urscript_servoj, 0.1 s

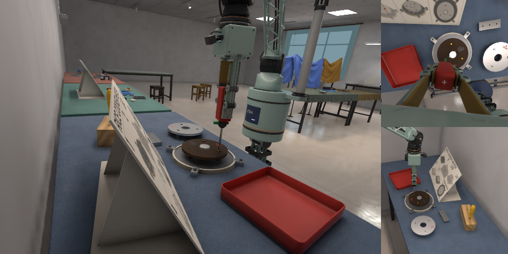R joints -33 46 81 0 53 49, 788 486 196, -1 0 -100, -28 -96 0, 41. Torso joints 157. Camera 1217 1007 336, -49 -82 -30, -87 49 8
servoj([-0.5682, 0.8095, 1.4082, 0.0078, 0.9330, 0.8486])
rq_move(196)
set_torso([0.157])

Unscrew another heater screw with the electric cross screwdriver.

servoj([-0.5686, 0.8136, 1.4127, 0.0067, 0.9237, 0.8486])
rq_move(213)
